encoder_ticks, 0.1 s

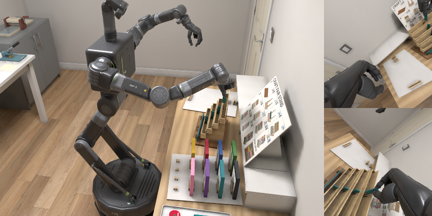R joints 75 7 -46 52 77 -78 -57, 618 6 271, 21 5 -98, 6 100 7, 0, tips 15 39 124, 17 53 126, 7 45 62, -10 43 56, -22 42 51. L joints 129 94 -102 119 85 -80 25, 370 431 360, 0 0 -100, -100 0 0, 16, tips 15 -31 124, 24 -62 126, 6 -63 125, -10 -40 66, -21 -39 60. Torso joints 375. Base. Camera 661 -1388 1128, -22 79 -57, 96 26 -1
2901,2126,1528,2638,2919,1166,1400,0,15,39,124,17,53,126,7,45,62,-10,43,56,-22,42,51,3510,3121,884,3397,3013,1137,2327,16,15,-31,124,24,-62,126,6,-63,125,-10,-40,66,-21,-39,60,375,0,0,2048

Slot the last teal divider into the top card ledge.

2898,2126,1530,2636,2920,1172,1395,0,18,50,121,18,42,121,7,45,62,-10,43,56,-22,42,51,3510,3121,884,3397,3013,1136,2328,16,15,-31,124,24,-62,126,6,-63,125,-10,-40,65,-21,-39,60,375,0,0,2048
